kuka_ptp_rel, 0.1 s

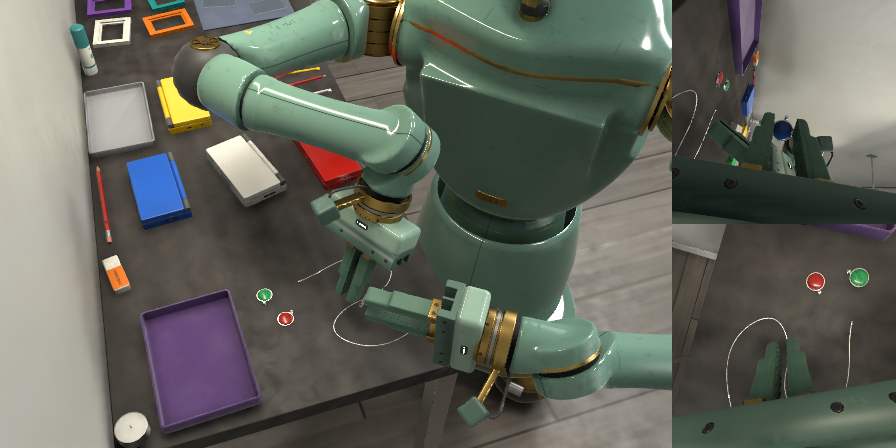R joints 121 26 -88 116 -145 120 62, 562 -86 824, 39 -10 -92, -26 -97 0, 8. L joints 76 29 -46 98 -80 49 34, 617 -24 897, 12 -99 -4, 10 -3 99, 21. Torso joints 88. Camera 1016 137 1515, -59 -31 -75, -46 89 -1

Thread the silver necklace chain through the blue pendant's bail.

R: PTP_REL {A1 -0.79, A2 0.00, A3 -0.48, A4 0.14, A5 -0.67, A6 -0.55, A7 0.56}
R: GRIP(8.9)
L: PTP_REL {A1 -0.02, A2 0.03, A3 0.02, A4 0.05, A5 0.01, A6 -0.01, A7 0.01}
L: GRIP(17.2)
